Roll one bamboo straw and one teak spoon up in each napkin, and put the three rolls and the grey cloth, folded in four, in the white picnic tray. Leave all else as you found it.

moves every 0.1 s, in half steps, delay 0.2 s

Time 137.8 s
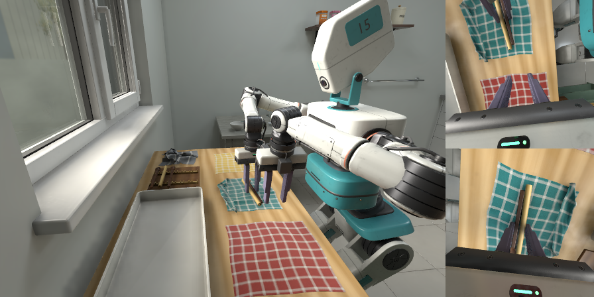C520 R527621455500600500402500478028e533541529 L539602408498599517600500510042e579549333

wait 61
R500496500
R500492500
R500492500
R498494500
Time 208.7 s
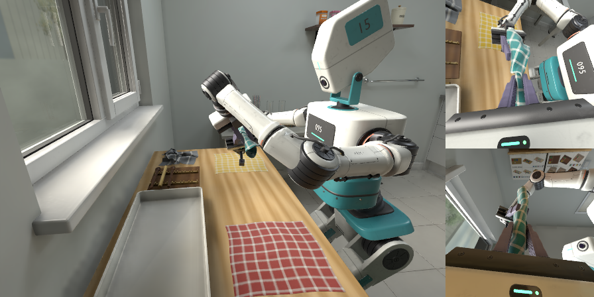C520 R519562458499448415598483509034e557578578 L521565444537573557586450508017e547553366

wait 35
L500490498500500502500
L501480494500500504500
L501474492499500506500
L501470492499500506500
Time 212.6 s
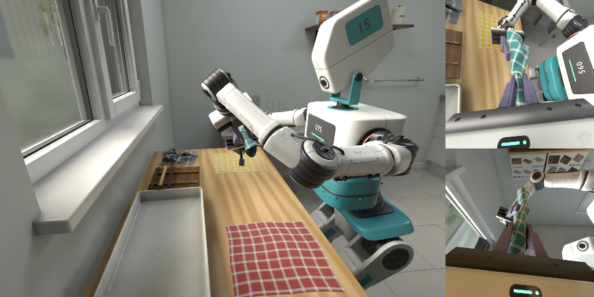C520 R519562458499448415598483509034e557578578 L521564444537574556587451508017e547553366

L501468492499500506500
L501470490499500508500
L501478488499500508500
L499486486499500508500
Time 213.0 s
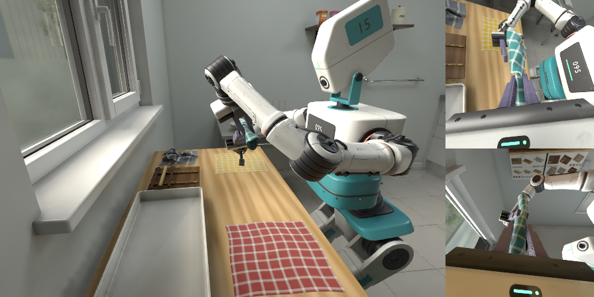C520 R519562458499448415598483509034e557578578 L521557442533576556589455508017e548548366

L495494486499500510500
R500500504500500504500 L492502481499500512500
R499500508499500512500 L482506476499500514500
R499500510498500520497 L474510474499500516500e516492479
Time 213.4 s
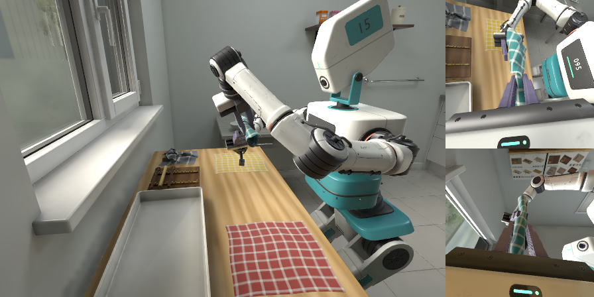C520 R519562458499448415598483509034e557578578 L521555439527579555592462509017e549546364

R497500514498500524500e489494493 L469512471498500518500e516492477
R499500516497500528500 L463512468498500520500e512500483
R499500516497500532500 L457516466498500520500e510506483
R499500516497500532500 L455520466498500520500
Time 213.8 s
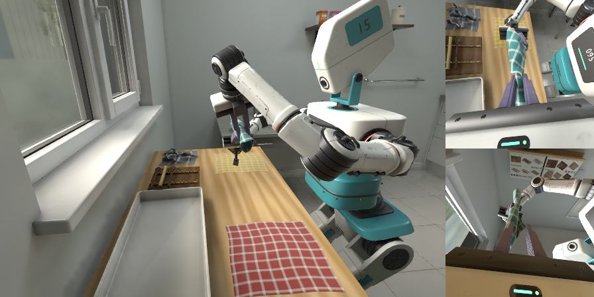C520 R518562461506447415600496509031e556578577 L516557434519582555596472509017e552545360

R499500514497500530500 L453520466498500520500
R499502510497500530500 L451520467498498522500
R499500510497500530497 L453520468498498520500
R499502510495500528500 L455520468498500520500
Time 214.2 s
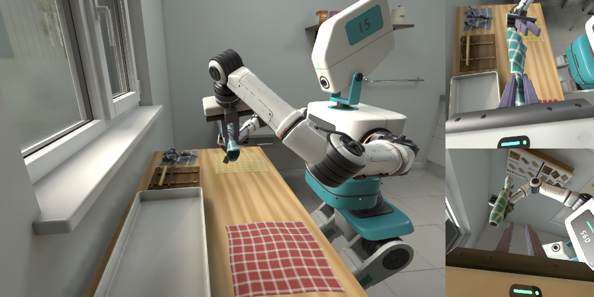C520 R518562464519448416597520509031e553577575 L506561426506584554599487509017e554547356

R499504508495500528500 L453522470498500520500
R499506508497500528500 L450524471498500518500
R501506508497498530500 L448528471498500518500
R499508508497498530500 L445532469498500520500
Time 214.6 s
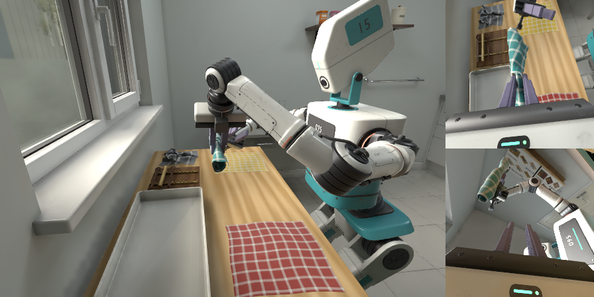C520 R518563466531452418589544508031e551577572 L494566418491585552599504509017e555549353

R499510508497500530500 L441534468498498520500
R501510508495500530500 L439536468498498520500
R501512508495500532500 L439538468498500520500
R501514506497500532500e483488484 L437540468498500518500
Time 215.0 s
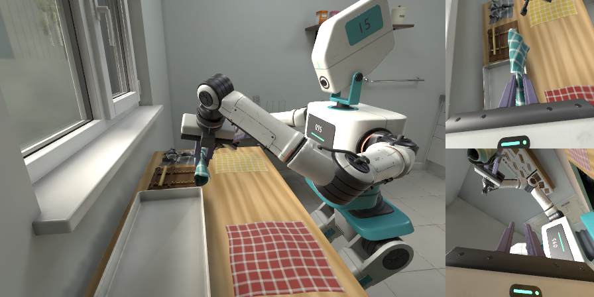C520 R518565468542459419576564507028e548577569 L482573412479583551598519509017e556553352

R501514506497498532500e485488485 L438540472498500518500
R501512508495498532500 L440542474498500518500
R501514508495500532500 L444540477499498516500
R501516506497500532500 L448540479499498516500
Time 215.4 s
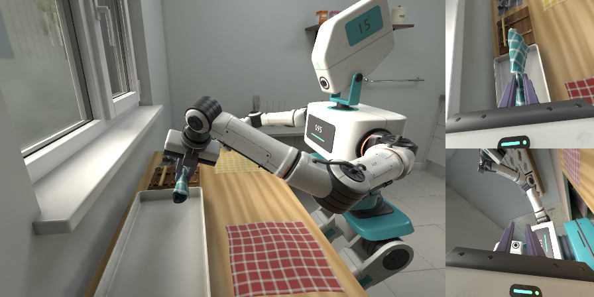C520 R518567470552468421558581506028e545576565 L468582405468580551594532508017e555558352

R501516506497498532500 L451538483499500514500
R501516506497498532497 L455536486499500512500
R499516506497498532500 L459536490499498510500
R501516506497498532500 L463538491499498510500
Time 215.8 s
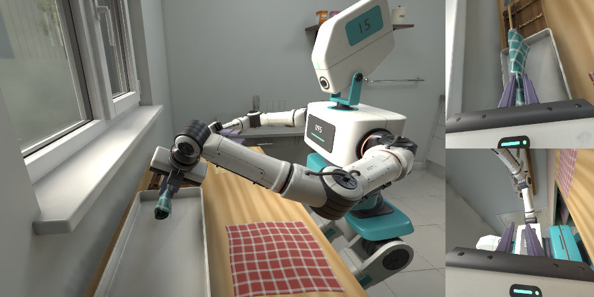C520 R518571471559480422537593503028e543575563 L456591400460577550590542508017e554563353

R501516506497498532500 L465540493499500510500
R499516506497498532500 L467538493499500510500
R501516506497498532500 L468536495497500508500
R501516506497498532500 L472532495499500506500
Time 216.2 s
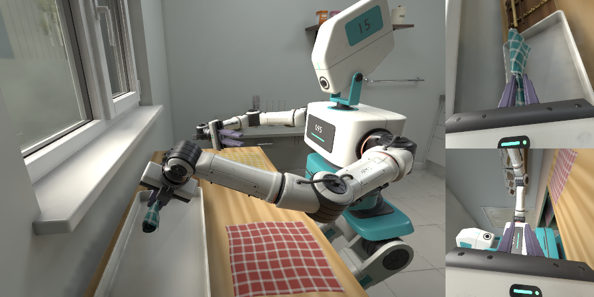C520 R518574473563493423513599501025e541573561 L448600399454574549587549508017e552567356

R499516506497498532500 L478528496499500506500
R500514504497496532500e498480500 L484520497
R499512506497496530500 L490510497
R499514506497498530497
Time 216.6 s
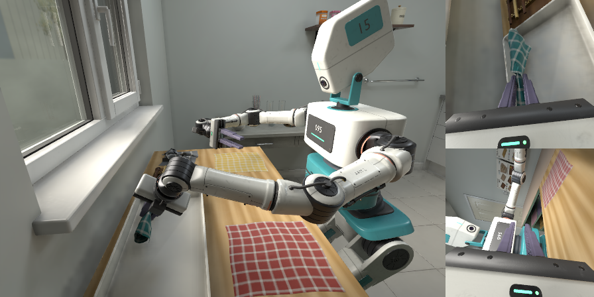C520 R519578474565507424488599499025e541571561 L442607398451572549585553508017e550570360

R497514506497496532500
R495514506499494534496
R491514505501492534500
R489514505501492534500
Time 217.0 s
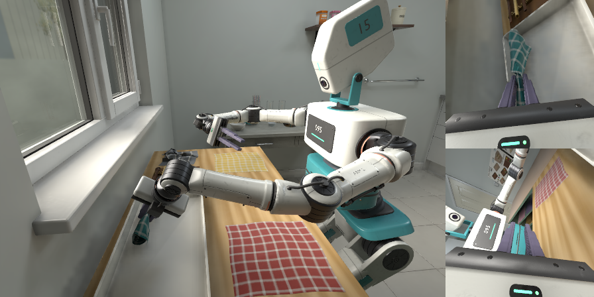C520 R518581475564521426464593496025e541568562 L442607397450572549585553508017e549571361

R490516503501490534500
R488516503501490534497
R486514505503490534500
R486514505503488536500
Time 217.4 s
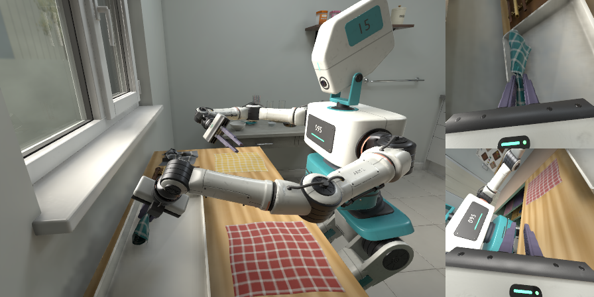C520 R516584476561538430441581493018e540565561 L442607397451572549585553508017e549571361

R484514503503488534500
R482514502505490533497
R482514502505490533500
R482512502505488533500
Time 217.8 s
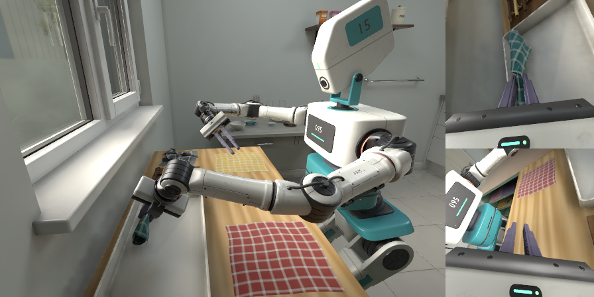C520 R513587477555553436425565489018e539562559 L442607397451572549585553508017e549571361

R482510500505490529500
R482508498506492527500e500478498
R482508498506490527500
R484506499506490525497
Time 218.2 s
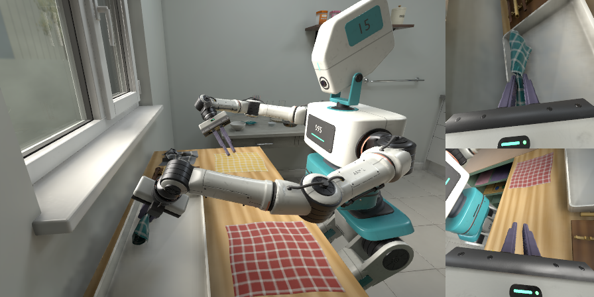C520 R508590477544569443411543484015e539558558 L442607397451572549585553508017e549571361

R490504499503494514500
hold
hold
hold
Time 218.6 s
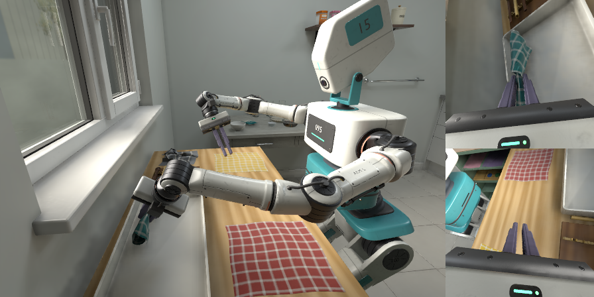C520 R505591477537576447407531480012e539555557 L442607397451572549585553508017e549571361

hold
hold
R490504499503494510500
R480506496504488522503
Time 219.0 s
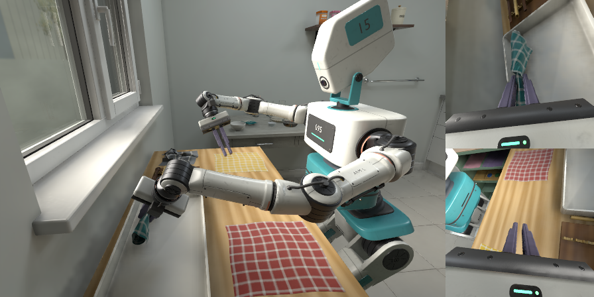C520 R505591477537576447407531480012e539555558 L442607397451572549585553508017e549571361

R476506494505486529500
R476506496505484529500
R474506496506482527500
R472504495506480527496
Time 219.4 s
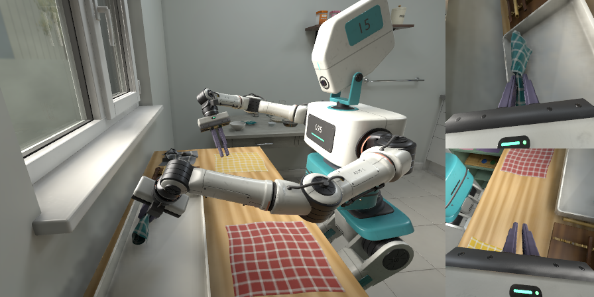C520 R501592477528583453405516473012e538553556 L442607397451572549585553508017e549571361

R472504495506480527500
R472506493508480527500
R472506493508480527500
R472504493508480525500
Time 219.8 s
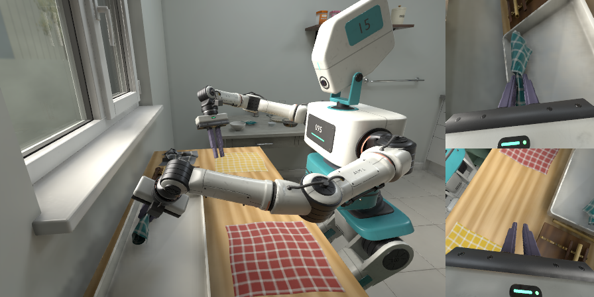C520 R495593476517590460409499459012e537551553 L442607397451572549585553508017e549571361

R472504495508480523500
R472504495508480523500
R474504496508480521500
R476502496508482521497
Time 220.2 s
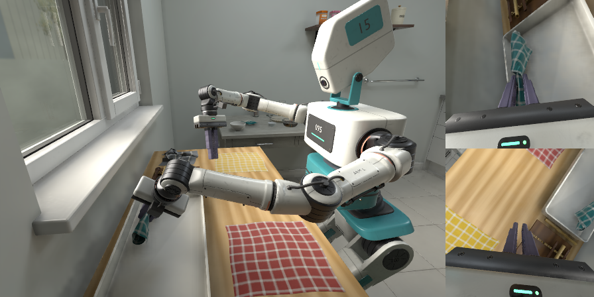C520 R490594474507594466417487446011e536549549 L442607397451572549585553508017e549571361

R476502494508484519500
R478502494509484515500
R480502496507486513500
R484502499507488513500
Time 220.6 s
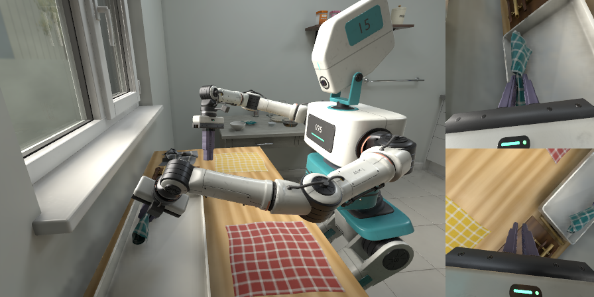C520 R484595473496596474430478432006e535548546 L442607397451572549585553508017e549571361

R488502499505490511500
R490502497503494508500
hold
R498500500502498502500
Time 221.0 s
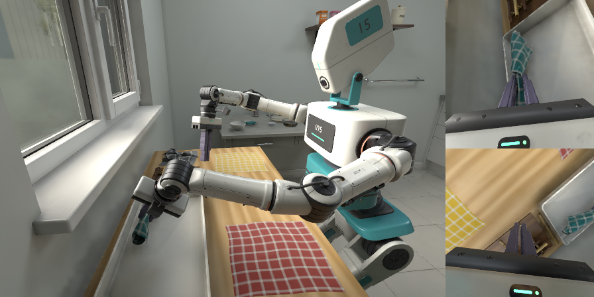C520 R480596472490597477438476425007e534547544 L442607397451572549585553508017e549571361

hold
hold
hold
L500504500
L500510500
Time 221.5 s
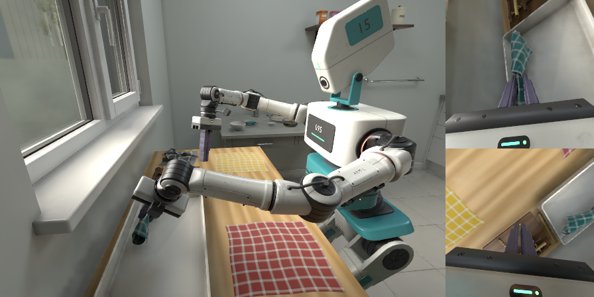C520 R480596472488597478439476424007e534547544 L442607397451572549585553508017e549571361

L500512500
L500510500
L500510500
L500512500
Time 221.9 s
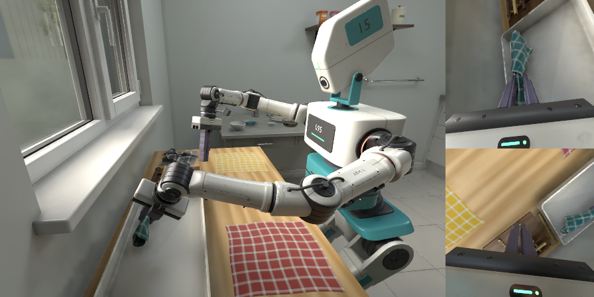C520 R480596472488597478439476424007e534547544 L442609397451572549585553508017e549571361

L500512500
L500510500
L500510500
L502510500
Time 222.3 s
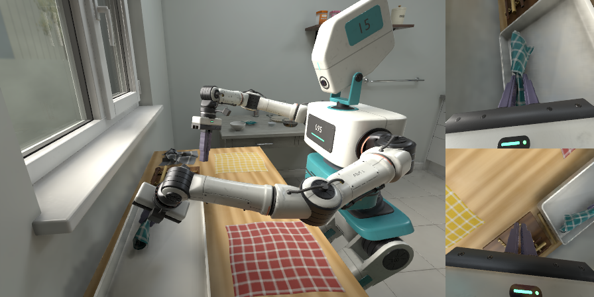C520 R480596472488597478439476424007e534547544 L442612397451572549585553508017e550573361

L504512502
L504510500
L504510498
L504508500
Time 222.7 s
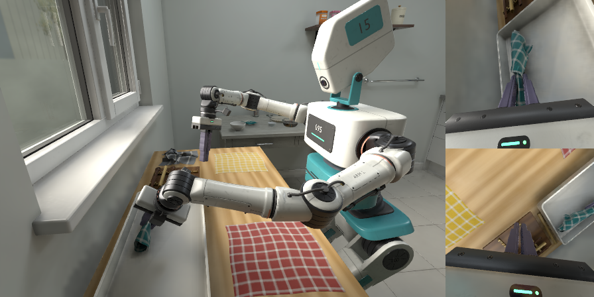C520 R480596472488597478439476424007e534547544 L442614398451572549585553508017e550574360

L504506500
L504506500
hold
hold
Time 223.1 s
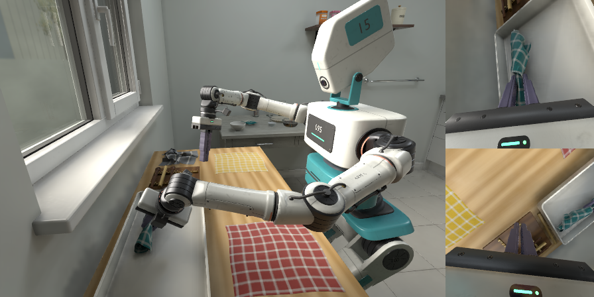C520 R480596472488597478439476424007e534547544 L443616398450572549584553508017e551575359

hold
L500500500500500500510
L500498500500500500521
L500496500
L500494500
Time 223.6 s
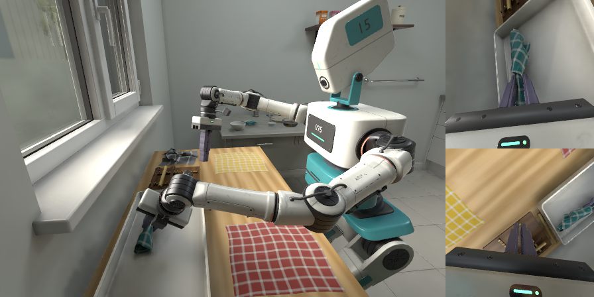C520 R480596472488597478439476424007e534547544 L443616398450572549585553508017e551575359

hold
hold
hold
L505490494
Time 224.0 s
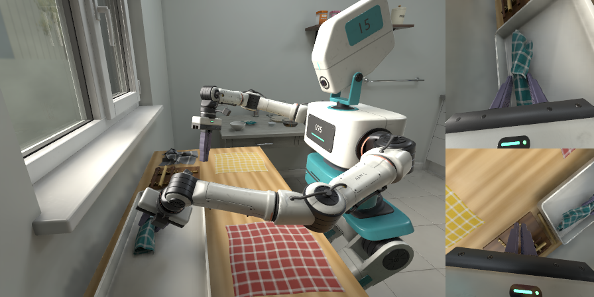C520 R480596472488597478439476424007e534547544 L443615398450572549585553508038e551575359

L511480489
L515472485
L518468484500500500503
L520464482
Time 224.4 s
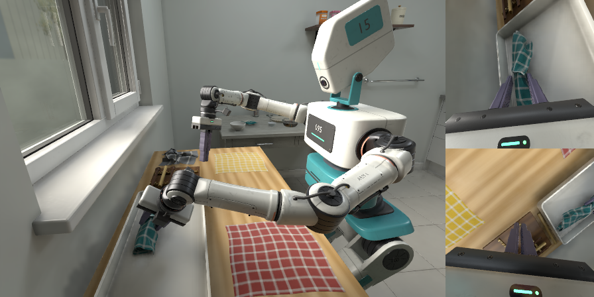C520 R480596472488597478439476424007e534547544 L445613396450572548585553508038e552574357

L520464480
L518466482
L518470484
L513474485
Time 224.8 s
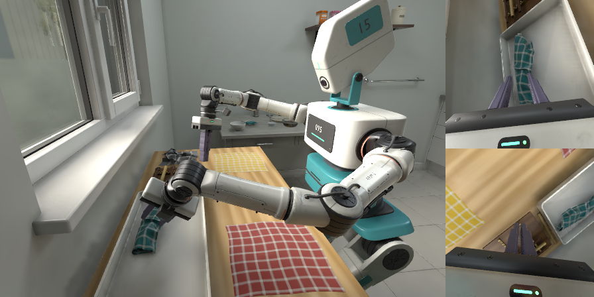C520 R480596472488597478439476424007e534547544 L449605392450572548584553508041e555572352

L511480491
L507490495
hold
hold
